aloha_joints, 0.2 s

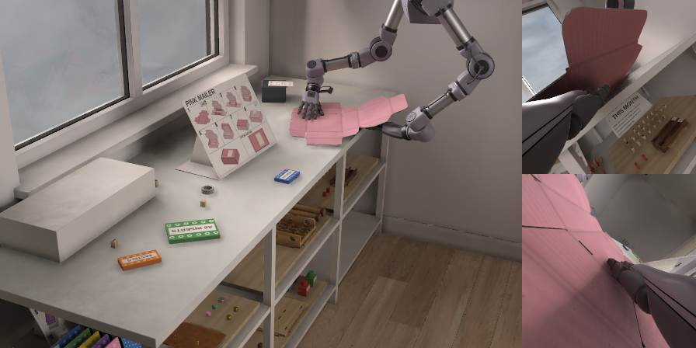R joints 11 2 66 56 -77 -106, 429 -121 741, 13 26 -96, 0 96 27, 31, tips 57 104 74, 31 145 94, 5 154 101, -20 143 100, -45 123 84. L joints -46 7 94 117 -40 -130, 129 109 746, 41 -37 -84, -66 52 -55, 29, tips 56 -103 74, 30 -144 97, 5 -151 105, -20 -142 101, -44 -122 86. Torso joints 640. Base. Camera 413 2835 1793, 7 -91 -41, -100 -8 1
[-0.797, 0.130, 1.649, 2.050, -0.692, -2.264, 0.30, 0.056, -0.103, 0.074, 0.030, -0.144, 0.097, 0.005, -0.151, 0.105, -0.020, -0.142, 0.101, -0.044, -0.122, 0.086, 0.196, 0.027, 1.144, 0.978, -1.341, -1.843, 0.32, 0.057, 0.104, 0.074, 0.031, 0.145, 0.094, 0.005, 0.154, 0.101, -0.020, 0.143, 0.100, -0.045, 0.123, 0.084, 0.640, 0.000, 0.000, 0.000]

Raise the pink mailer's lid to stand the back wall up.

[-0.760, 0.078, 1.674, 2.043, -0.597, -2.271, 0.31, 0.056, -0.103, 0.074, 0.030, -0.144, 0.097, 0.005, -0.154, 0.102, -0.020, -0.144, 0.098, -0.044, -0.122, 0.086, 0.182, 0.004, 1.151, 0.877, -1.319, -1.824, 0.16, 0.056, 0.104, 0.074, 0.029, 0.130, 0.109, 0.005, 0.143, 0.112, -0.019, 0.139, 0.104, -0.044, 0.124, 0.084, 0.639, 0.000, 0.000, 0.000]
